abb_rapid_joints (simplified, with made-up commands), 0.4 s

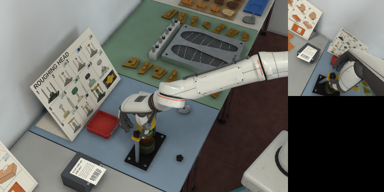R joints -44 11 103 -47 46 47, 546 387 204, 0 0 -100, 99 12 0, 40, tips 21 34 177, 33 95 178, 9 96 178, -14 57 89, -30 55 82. Torso joints 473. Base. Camera -92 1006 1350, 47 -49 -73, -72 -69 0
MoveAbsJ [-44.3,11.4,103.2,-46.6,46.3,47.1], v10, fine, tool0;
g_MoveTo 40.3;
Set_thumb [21.3,33.8,176.7];
Set_index [33.4,95.2,178.0];
Set_middle [8.8,95.6,177.6];
Set_ring [-13.9,57.3,88.7];
Set_little [-30.5,55.5,82.2];
Set_torso [472.5];
Set_base [0.0,0.0,0.0];

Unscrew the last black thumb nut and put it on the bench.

MoveAbsJ [-41.9,12.5,101.6,-44.9,45.2,44.3], v60, fine, tool0;
g_MoveTo 31.8;
Set_thumb [21.1,39.7,176.4];
Set_index [33.2,95.6,178.0];
Set_middle [8.7,96.0,177.6];
Set_ring [-13.9,57.2,93.4];
Set_little [-29.5,55.5,84.2];
Set_base [-0.1,0.1,0.0];
